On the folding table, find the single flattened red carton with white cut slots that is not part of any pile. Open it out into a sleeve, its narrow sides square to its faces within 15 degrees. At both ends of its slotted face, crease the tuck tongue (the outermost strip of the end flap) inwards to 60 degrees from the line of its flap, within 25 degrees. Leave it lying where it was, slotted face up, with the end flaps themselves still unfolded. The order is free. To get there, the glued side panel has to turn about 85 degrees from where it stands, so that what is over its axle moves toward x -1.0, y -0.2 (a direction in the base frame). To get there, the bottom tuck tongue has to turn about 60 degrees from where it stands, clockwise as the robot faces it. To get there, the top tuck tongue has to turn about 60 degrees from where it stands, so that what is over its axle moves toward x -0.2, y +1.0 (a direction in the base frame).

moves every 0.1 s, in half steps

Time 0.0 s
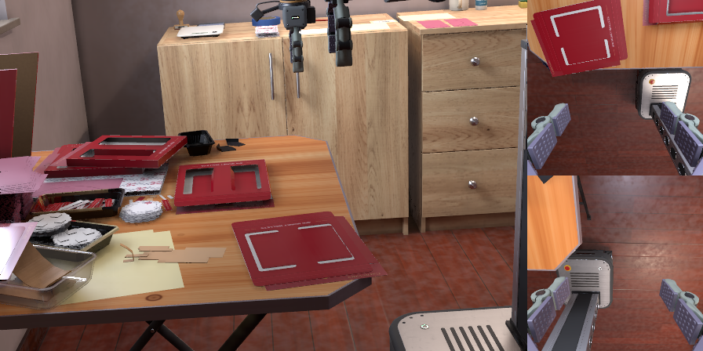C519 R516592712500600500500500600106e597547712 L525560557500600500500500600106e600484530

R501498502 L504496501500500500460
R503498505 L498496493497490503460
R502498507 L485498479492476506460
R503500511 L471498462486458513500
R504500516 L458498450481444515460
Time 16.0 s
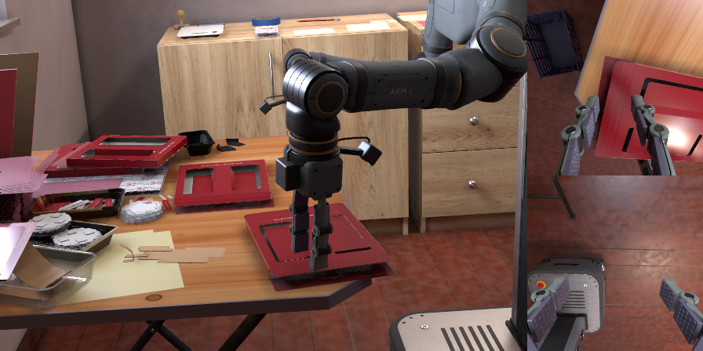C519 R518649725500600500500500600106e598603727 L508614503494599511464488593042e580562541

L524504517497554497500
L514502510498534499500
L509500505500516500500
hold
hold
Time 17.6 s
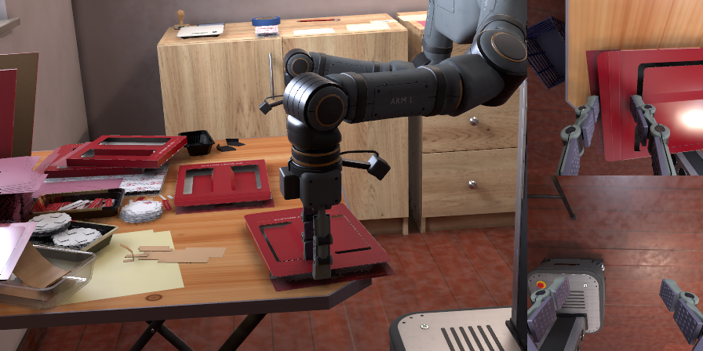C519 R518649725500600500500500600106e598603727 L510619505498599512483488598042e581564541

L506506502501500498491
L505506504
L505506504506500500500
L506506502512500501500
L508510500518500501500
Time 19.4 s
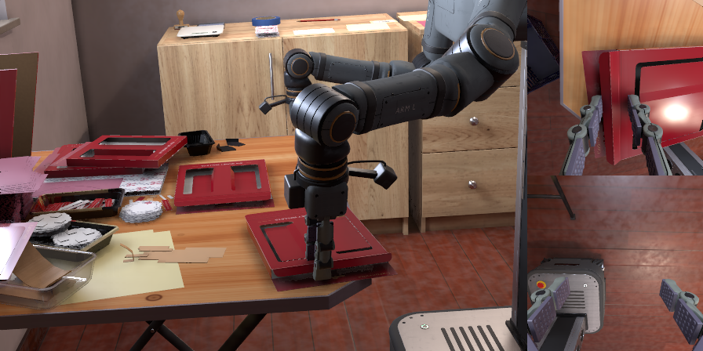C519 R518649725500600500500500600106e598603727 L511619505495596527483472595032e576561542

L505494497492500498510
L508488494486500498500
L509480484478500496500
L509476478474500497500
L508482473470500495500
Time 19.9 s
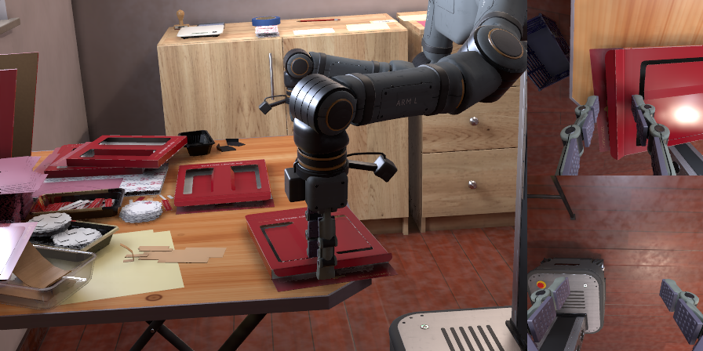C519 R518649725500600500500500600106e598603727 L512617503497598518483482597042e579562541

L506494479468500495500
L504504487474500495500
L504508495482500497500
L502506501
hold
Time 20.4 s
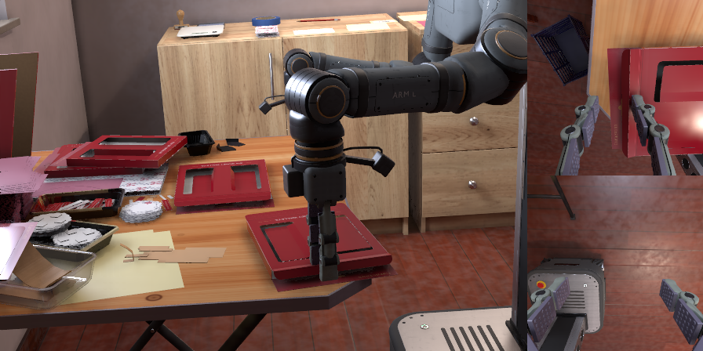C519 R517649725500600500500500600106e598603727 L512618500500600502483498598042e582563540

hold
hold
hold
R501488502e498490499 L502488501e498490501
R501474502e498474499 L502472501e498476501
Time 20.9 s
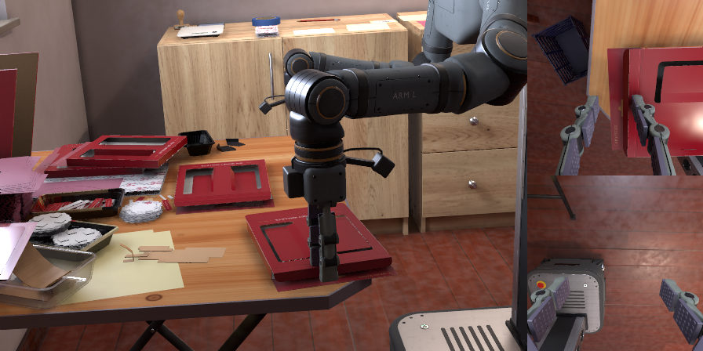C519 R517649725500600500500500600106e598603727 L512618500500600501483499598042e583563540

R501458502e498458499 L504456501e498460501
R502456501e499454498 L503452503e498456501
R502466501e499464498 L503464503e498466501
hold
hold
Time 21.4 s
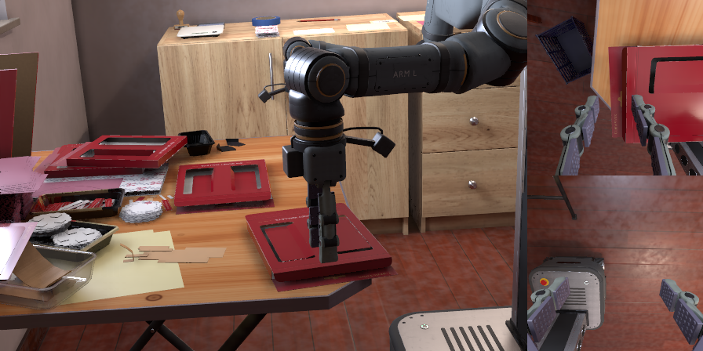C519 R518642725500600500500500600106e598595727 L512611500500600501483499598042e583556540

hold
hold
hold
L498494527
L493492552498500499500
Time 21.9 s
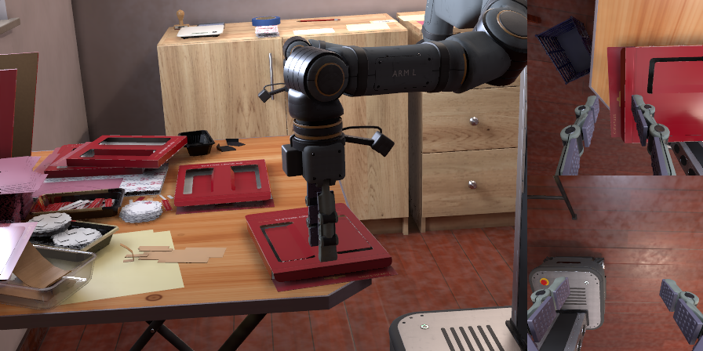C519 R518642724500600500500500600106e598595727 L512611501500600501483499598042e583556540

R501498502 L487492586494500498500
L484494606
L482496618494500500500
L481498622494500500500
L481502622494500498500
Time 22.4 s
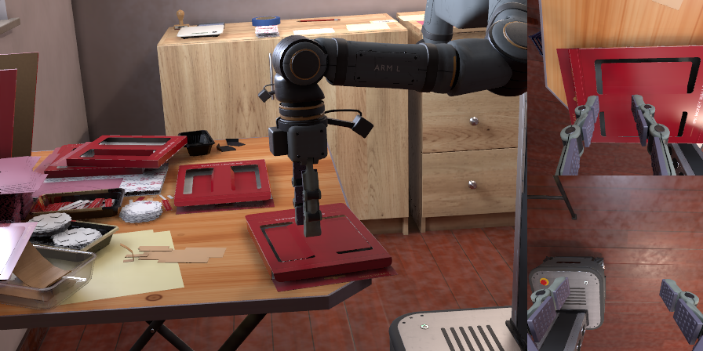C519 R518642725500600500500500600106e598595728 L508610520500600496483504598042e587560542

L481504624494500498500
L479506623494500498500
L479506623494500498500
L479510621494500498500
L480514617494500498500
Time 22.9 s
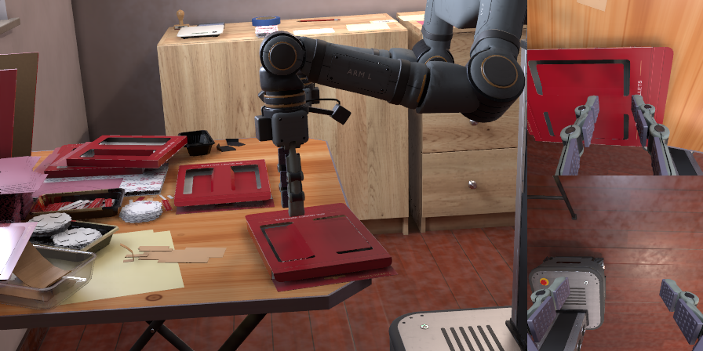C519 R517642725500600500500500600106e598595727 L503612547502600491483509598042e582573553

L483516599
L488516576496500499500
L495510544
hold
hold
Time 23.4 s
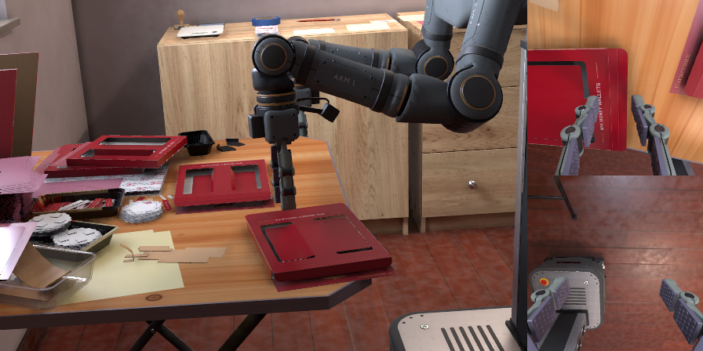C519 R517642725500600500500500600106e598595727 L501615559502599489483511598042e578581566

hold
hold
hold
hold
L501500498
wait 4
L502508501
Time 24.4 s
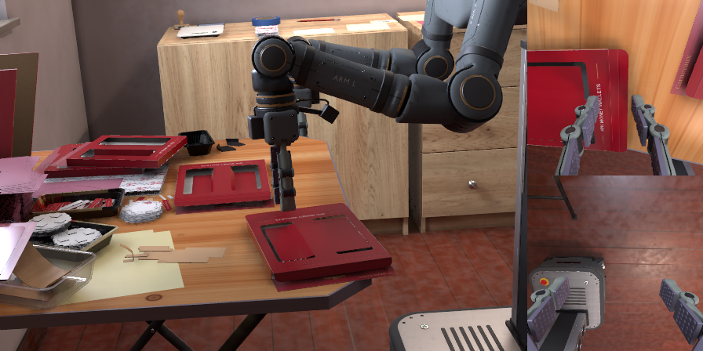C519 R517642725500600500500500600106e598595728 L501615559502599489483511598042e578581566

L501520502499500502500
L503526503
L506524502
L508516502
hold
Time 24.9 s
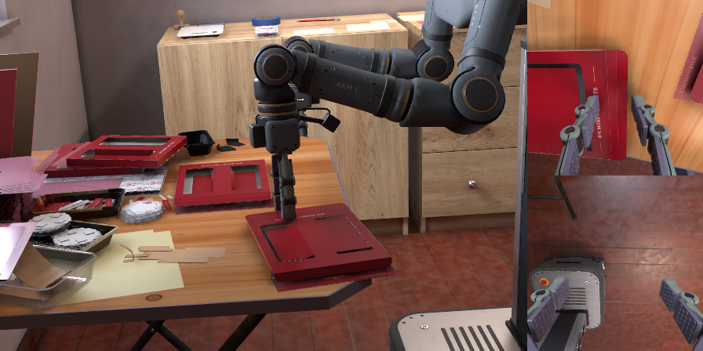C519 R518642725500600500500500600106e598595728 L501619559501599489483511598043e579582567

hold
hold
L505506497499498498490
L506504495496498499500
L505506497490498497500
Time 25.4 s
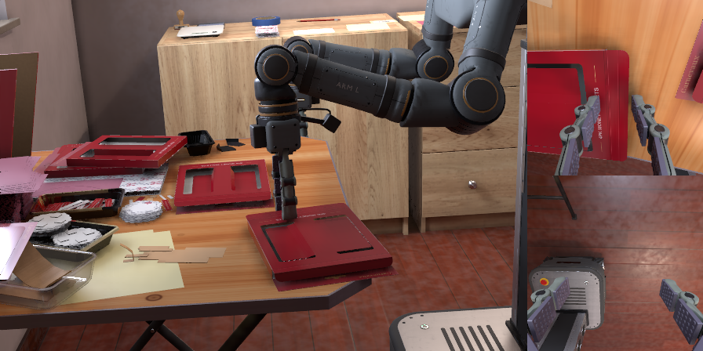C519 R518642725500600500500500600106e598595727 L502619559502599487482513598042e579583567

L504506499484500497500
L505508504480500496500
L505510504478500496500
L505508504487500496497
hold
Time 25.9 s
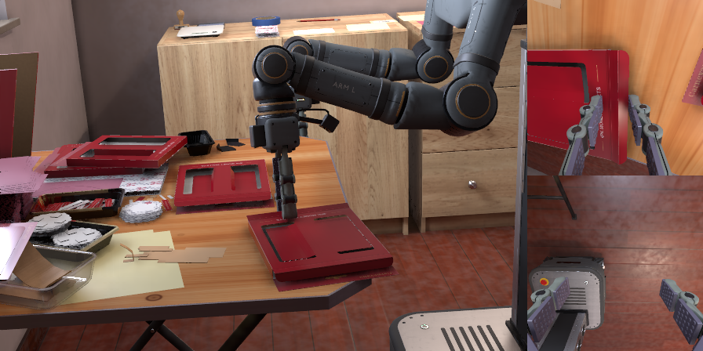C519 R517642725500600500500500600106e598595727 L502619559504596473483527595032e578586574

hold
hold
L505496506508500500510
L504486509514502502500
L501478517520502502500
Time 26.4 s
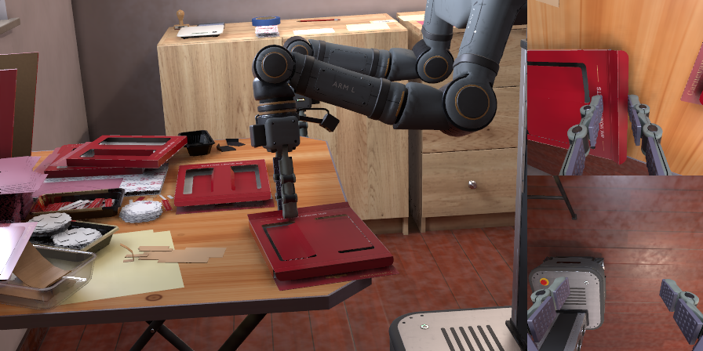C519 R517642725500600500500500600106e598595728 L502619560504597475483525595032e578586574

L498474527526502503500
L498482529530500505500
L498494527532500505500
L500504515526500505500
L500510506518500503500
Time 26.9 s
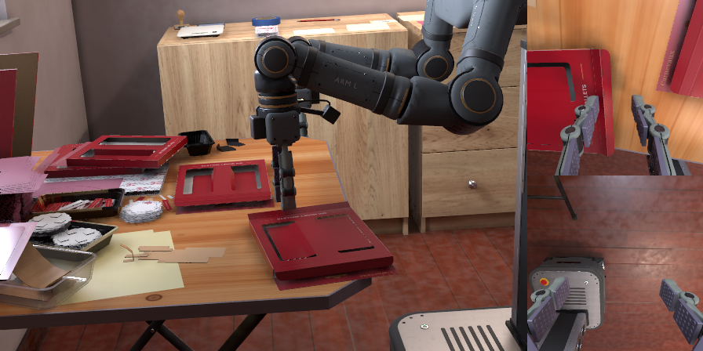C519 R517642725500600500500500600106e598595728 L502617564501600494484506598042e579583568

L501508502
hold
hold
hold
hold
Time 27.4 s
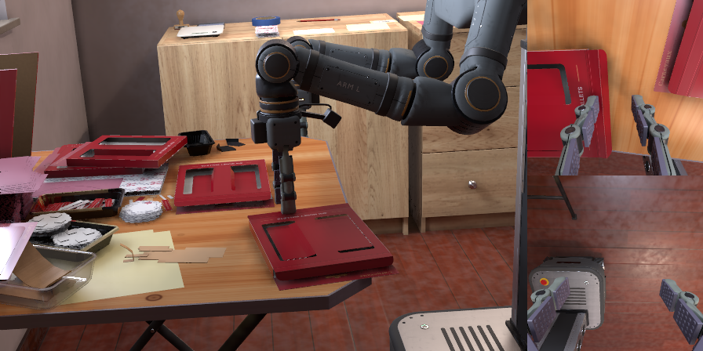C519 R517642725500600500500500600106e598595728 L501618564500600498484502599042e580582566

L499500502
L499500504500498500500
hold
hold
L501498502
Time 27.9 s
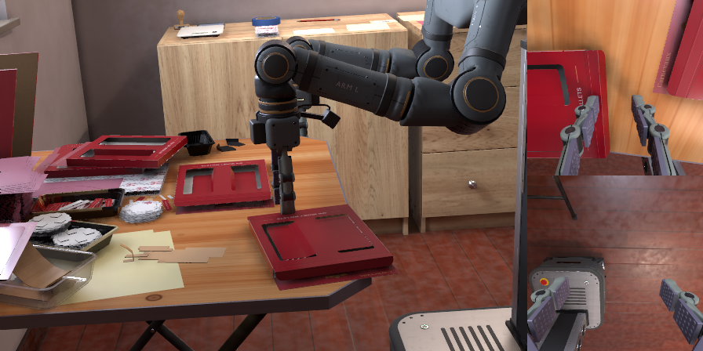C519 R517642725500600500500500600106e598595727 L501618565500600498483502598042e580582567

hold
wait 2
L502486501500500500540
L502476501500500500540
L502464501500500500540
L502464501500500500540
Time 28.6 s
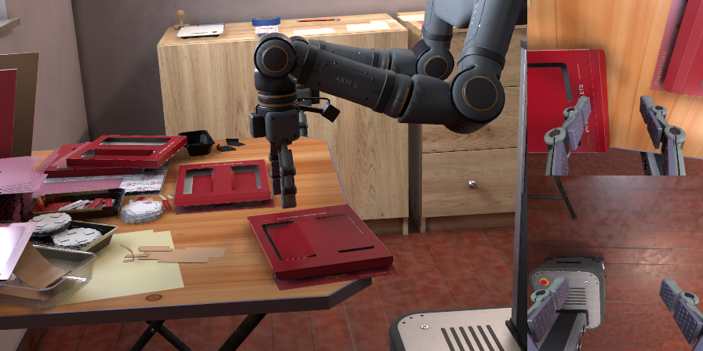C519 R517642725500600500500500600106e598595728 L501615565500600498483502598064e579582566

L502466501500500500540
L502470501500500500529
hold
L502488501
hold
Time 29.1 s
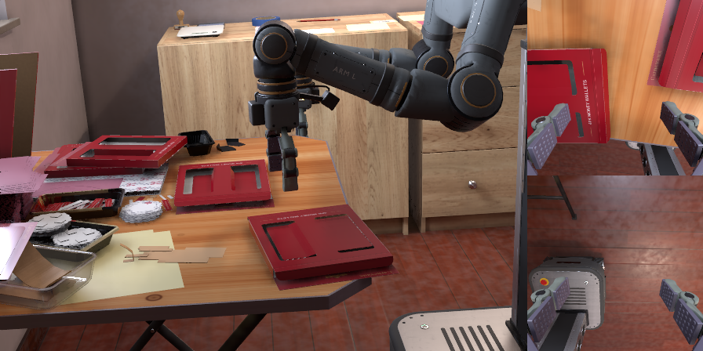C519 R517642725500600500500500600106e598595728 L501610565500600498483502598106e578581565

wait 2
R502494501 L502494501
R502480501e498482499 L502480501e500482500
R502462501e498464499 L502462501e500464500
R502444501e498448499 L502442501e498446499
R502436501e496444499 L502434501e496442499
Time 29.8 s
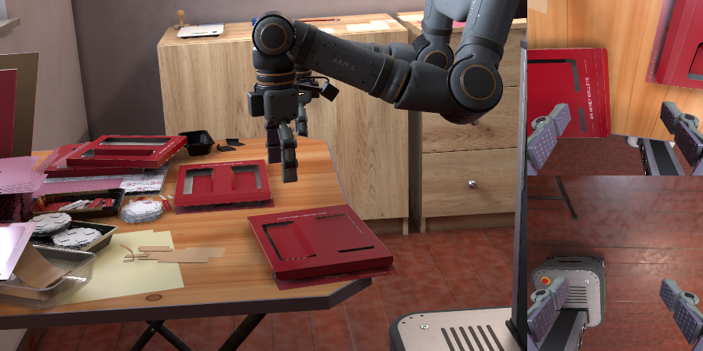C519 R517637725500600500500500600106e598591728 L501606565500600498483502598106e578576565

R502434501e496444501 L502432501e496442499
R502442501e496446499 L502442501e498444501
R502460501e499452498 L502460501e501454502
hold
hold
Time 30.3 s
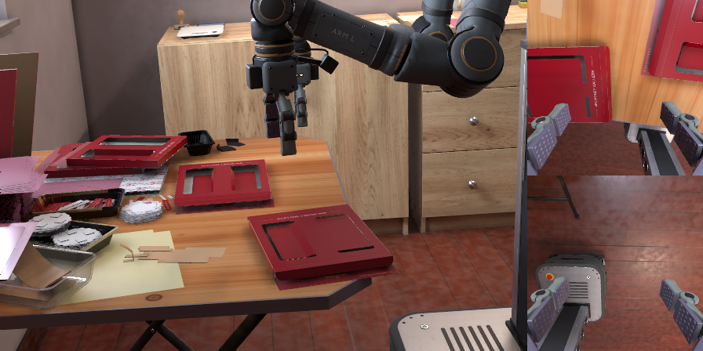C519 R518627725500600500500500600106e598581728 L501595565500600498483502598106e578566565

hold
hold
hold
hold
hold
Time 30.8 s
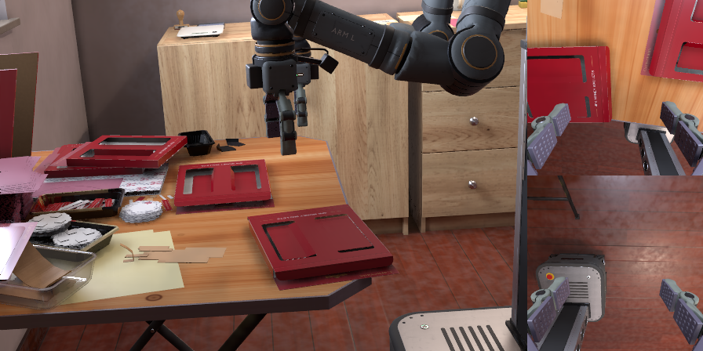C519 R518627725500600500500500600106e598581727 L501595565500600498483502598106e578566565

hold
hold
hold
hold
hold
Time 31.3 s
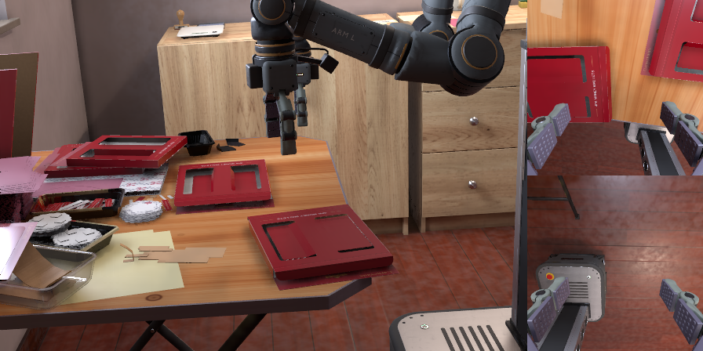C519 R518627725500600500500500600106e598580727 L501595565500600498483502598106e578565565

done
